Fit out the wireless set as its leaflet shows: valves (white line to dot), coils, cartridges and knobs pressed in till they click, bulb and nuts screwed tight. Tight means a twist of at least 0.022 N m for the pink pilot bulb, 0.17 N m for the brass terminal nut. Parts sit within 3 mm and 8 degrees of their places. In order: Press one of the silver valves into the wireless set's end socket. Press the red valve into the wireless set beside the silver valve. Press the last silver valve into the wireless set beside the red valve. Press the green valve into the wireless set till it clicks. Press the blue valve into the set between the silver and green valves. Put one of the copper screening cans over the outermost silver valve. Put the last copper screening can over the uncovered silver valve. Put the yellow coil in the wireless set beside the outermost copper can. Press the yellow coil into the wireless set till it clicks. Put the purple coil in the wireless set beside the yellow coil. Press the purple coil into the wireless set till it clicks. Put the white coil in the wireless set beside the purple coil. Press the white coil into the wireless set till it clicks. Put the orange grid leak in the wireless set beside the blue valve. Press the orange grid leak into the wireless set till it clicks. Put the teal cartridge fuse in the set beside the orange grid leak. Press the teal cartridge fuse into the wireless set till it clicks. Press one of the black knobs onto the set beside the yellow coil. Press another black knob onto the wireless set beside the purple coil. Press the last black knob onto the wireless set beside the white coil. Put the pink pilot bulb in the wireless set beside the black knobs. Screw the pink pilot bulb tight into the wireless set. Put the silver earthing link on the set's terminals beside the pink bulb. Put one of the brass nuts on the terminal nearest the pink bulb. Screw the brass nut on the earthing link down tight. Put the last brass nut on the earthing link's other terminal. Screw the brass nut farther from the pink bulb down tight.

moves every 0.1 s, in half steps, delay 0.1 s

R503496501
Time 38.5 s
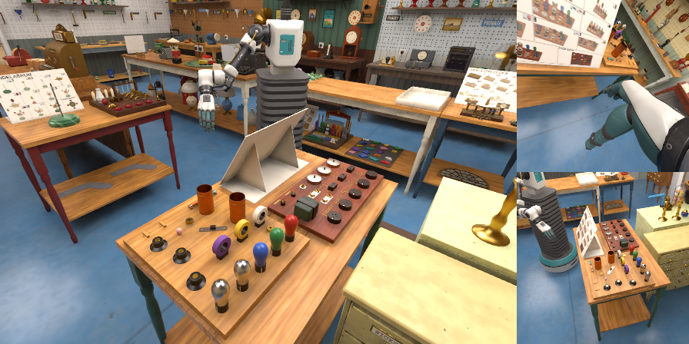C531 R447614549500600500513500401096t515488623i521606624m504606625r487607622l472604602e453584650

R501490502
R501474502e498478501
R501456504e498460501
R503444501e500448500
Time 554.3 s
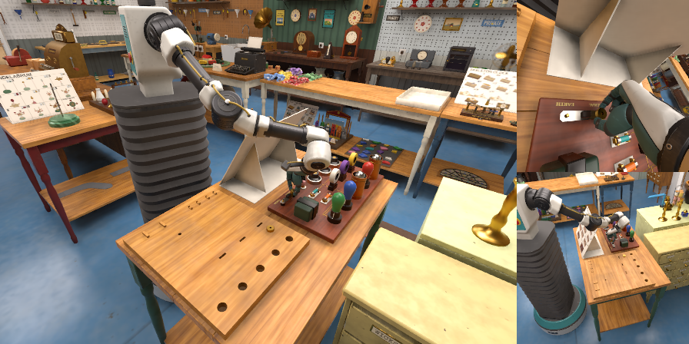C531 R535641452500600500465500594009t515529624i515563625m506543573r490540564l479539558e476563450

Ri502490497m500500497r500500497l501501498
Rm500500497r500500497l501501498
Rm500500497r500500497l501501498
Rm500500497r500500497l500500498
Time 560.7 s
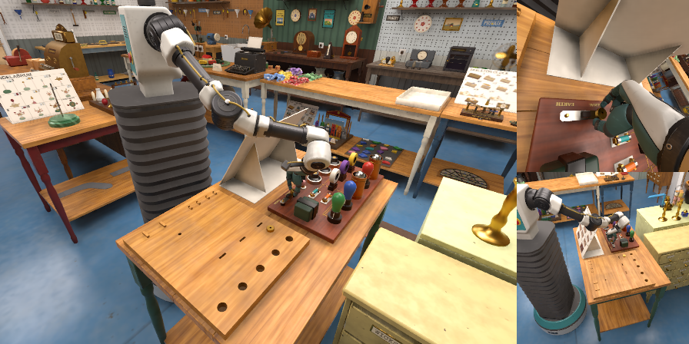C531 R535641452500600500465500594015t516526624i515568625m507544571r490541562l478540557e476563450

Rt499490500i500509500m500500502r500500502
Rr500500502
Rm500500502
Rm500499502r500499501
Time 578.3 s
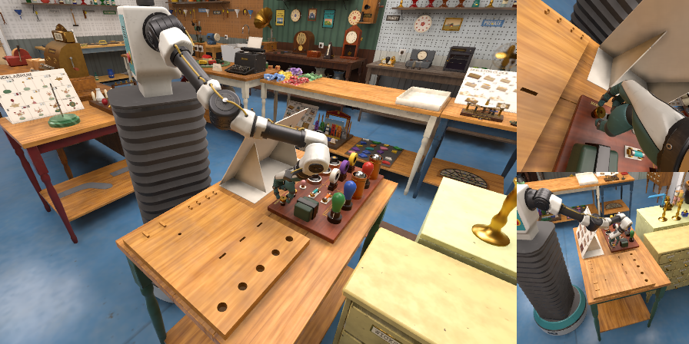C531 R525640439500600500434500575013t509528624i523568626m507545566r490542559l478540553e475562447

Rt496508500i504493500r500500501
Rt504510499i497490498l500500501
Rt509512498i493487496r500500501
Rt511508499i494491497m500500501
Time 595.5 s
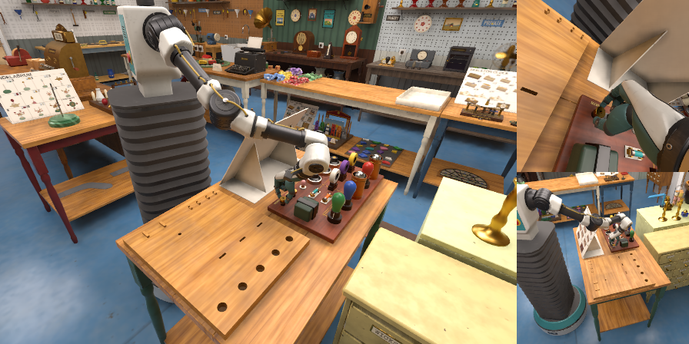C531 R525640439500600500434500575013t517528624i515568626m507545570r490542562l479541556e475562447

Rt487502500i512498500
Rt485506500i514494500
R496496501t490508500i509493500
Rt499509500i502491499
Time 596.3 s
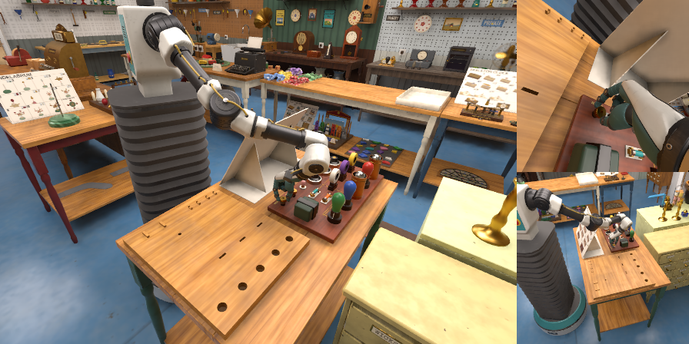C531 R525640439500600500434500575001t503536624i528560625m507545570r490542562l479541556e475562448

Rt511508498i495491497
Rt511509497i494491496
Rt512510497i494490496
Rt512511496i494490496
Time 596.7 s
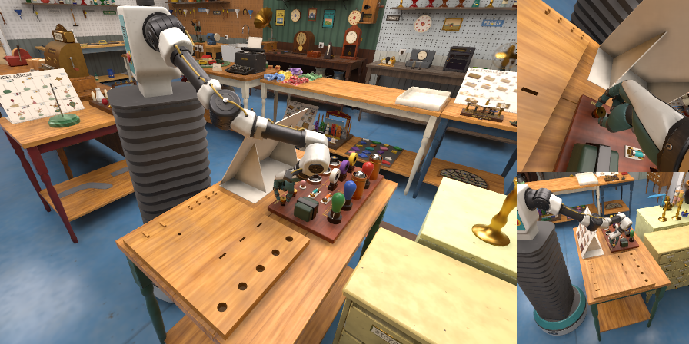C531 R525640439500600500434500575005t506534624i524562626m507545570r490542562l479541556e475562448

Rt512512496i495489496
Ri496487496
Rt509514495i498487496
Rt504500500i498501500
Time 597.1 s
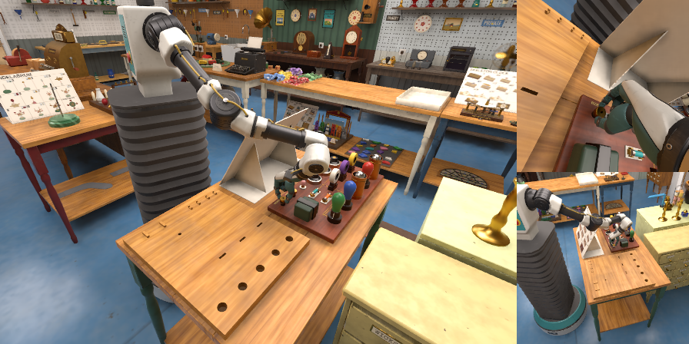C531 R525640439500600500434500575009t515531625i516565626m507545570r490542562l479541556e475562448

Rt502496500i499504500
Rt500496500
Rt495497500i503502500
Rt489500500i509499500
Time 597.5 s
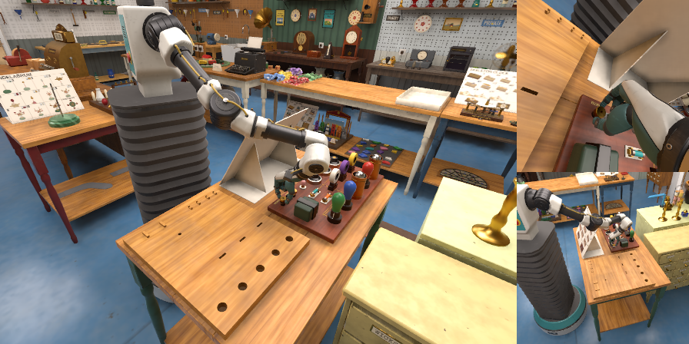C531 R525640439500600500434500575014t517528625i515568626m507545570r490542562l479541556e475562448

Rt485505500i513495500
Rt487507499i512494499
Rt495509499i505493499
Rt504510499i498490498
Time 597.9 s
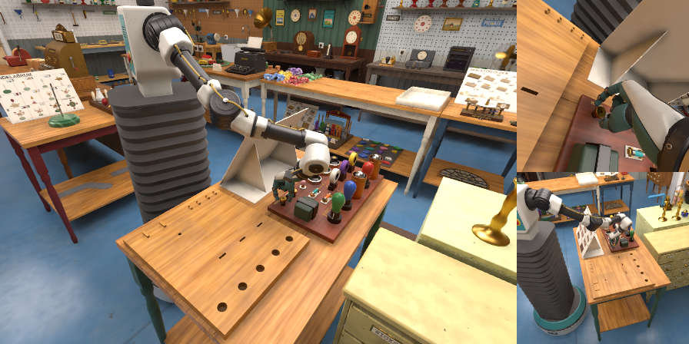C531 R525640439500600500434500575007t501533624i530563626m507545570r490542562l479541556e475562448

Rt509512498i494487497
Rt511508500i494490498
Rt511508499
Ri495491497
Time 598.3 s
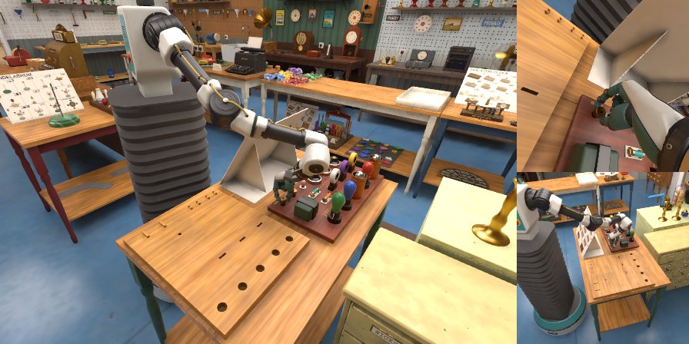C531 R525640439500600500434500575002t503536625i527560626m507545570r490542562l479541556e475562448

Rt511509498i495491496
Rt512509497i494491496
Rt513510496i494490496
Rt513511496i494489496
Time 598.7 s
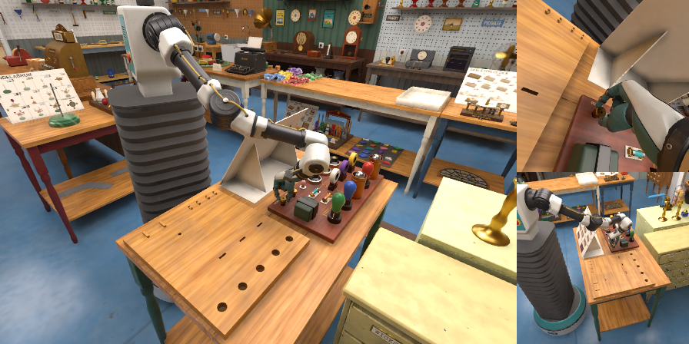C531 R525640439500600500434500575006t507533625i523563626m507545570r490542562l479541556e475562448

Rt511512496i495488496
Rt510513496
Rt504500500i497500500
Rt502498500i498502500
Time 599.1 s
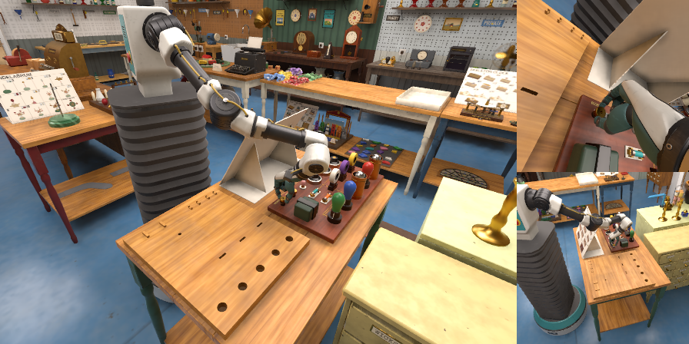C531 R525640439500600500434500575009t516531625i516565626m507545570r490542562l479541556e475562448

Rt501496500i499504500
Rt499497499i502503499
Rt492499499i507501499
Rt486503500i512497500
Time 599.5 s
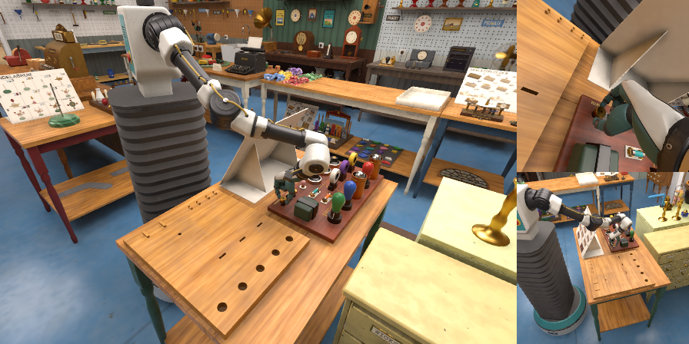C531 R525640439500600500434500575015t516527624i516569626m507545570r490542562l479541556e475562448

Rt485506500i513494500
Rt491508500i508493500
Rt501510499i501491499
Rt508512499i495488498
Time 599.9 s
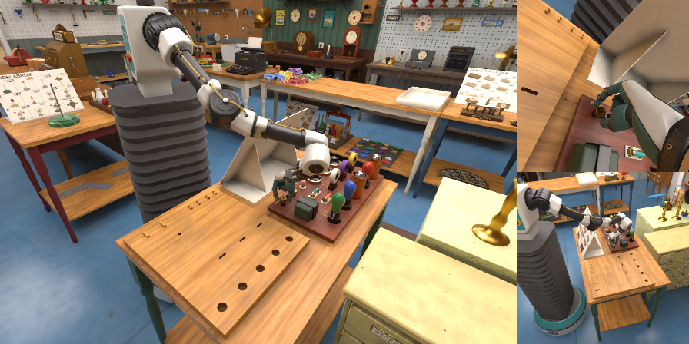C531 R525640439500600500434500575005t500534624i530562626m507545570r490542562l479541556e475562448

Rt510512498i494488497
Rt511508499i495491497
R495496504i495491497
Rt511508498i494491496
Rt512509497i494491496
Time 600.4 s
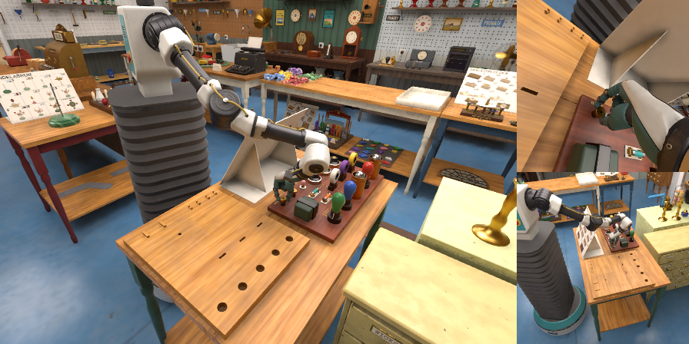C531 R525640439500600500434500575002t504536624i527560626m507545570r490542562l479541556e475562448

Rt513510497i494491496
Rt513511496i494490496
Rt512512496i494489496
Rt511513495
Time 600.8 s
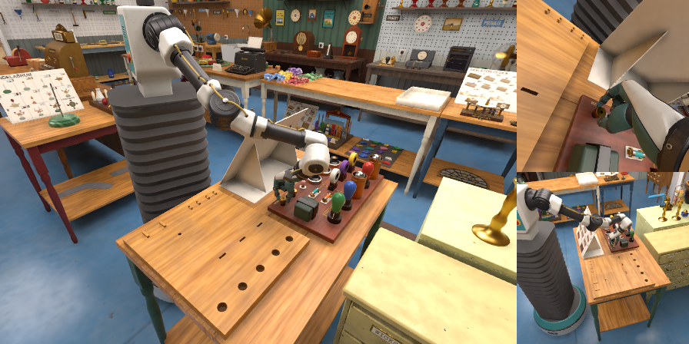C531 R525640439500600500434500575007t509532625i521563626m507545570r490542562l479541556e475562448

hold
Rt503499500i498502500
Rt502496500i499505500
Rt500496500
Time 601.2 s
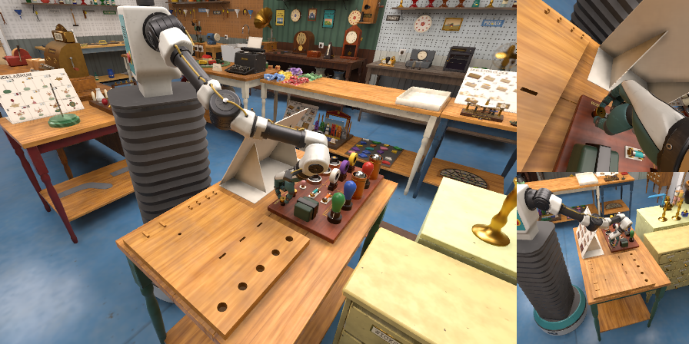C531 R525640439500600500434500575010t517530624i515565626m507545570r490542562l479541556e475562448

Rt495498500i505502500
Rt488502500i511499500
Rt485506500i514495500
Rt488508500i510493500
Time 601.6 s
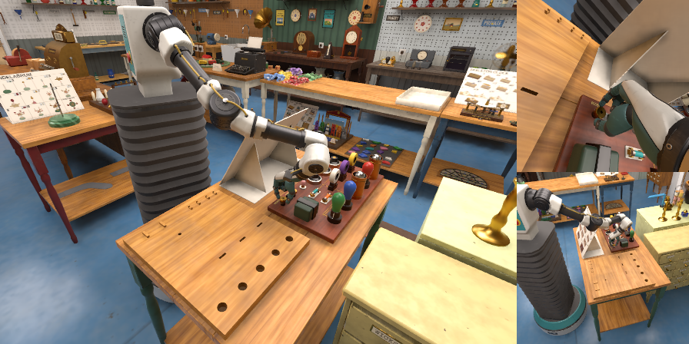C531 R525640439500600500434500575015t511527625i521568626m507545570r490542562l479541556e475562448

Rt497509499i503492499
Rt505511499i496489498
Rt510512498i494487497
Rt511508499i495491498
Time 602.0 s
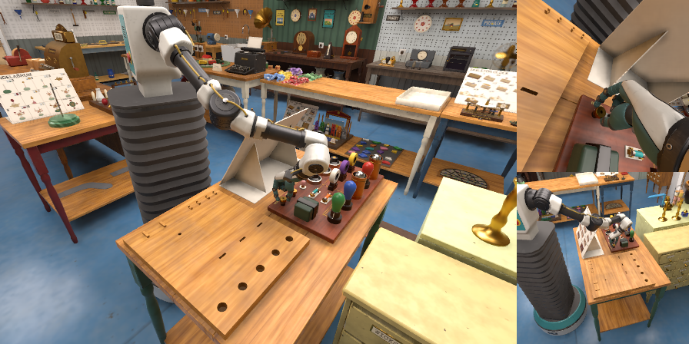C531 R525640439500600500434500575002t502536624i529560625m507545570r490542562l479541556e475562448

Rt511508499i495491497
Rt511508498i495491496
Rt511509497i494491496
Rt512510497i493491496
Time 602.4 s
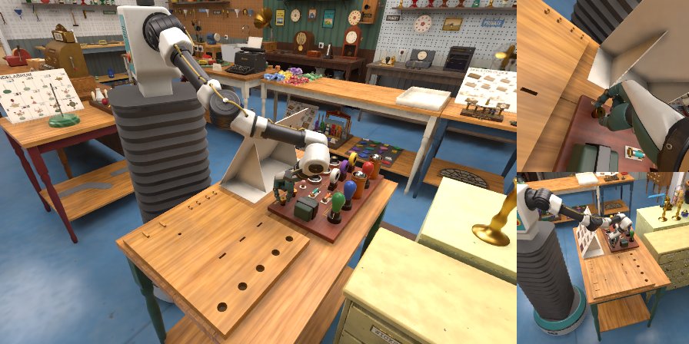C531 R525640439500600500434500575003t505534625i526560626m507545570r490542562l479541556e475562448

Rt512511496i493491496
Rt512512496
Rt511513496i496488496
Rt510514496
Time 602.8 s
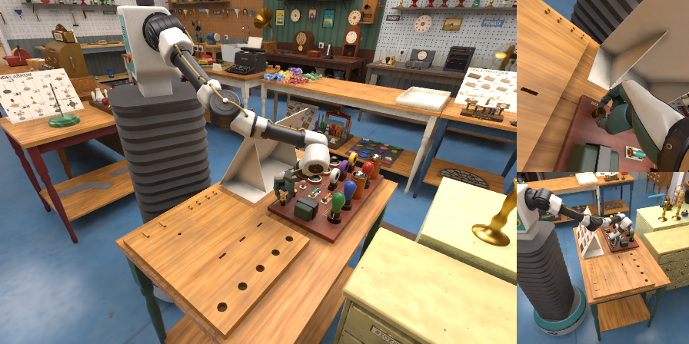C531 R525640439500600500434500575008t511531624i518564626m507545570r490542562l479541556e475562448

Rt505500500i498501500
Rt502497499i499503500
Rt501496499i499504500
Rt497497500i502503500
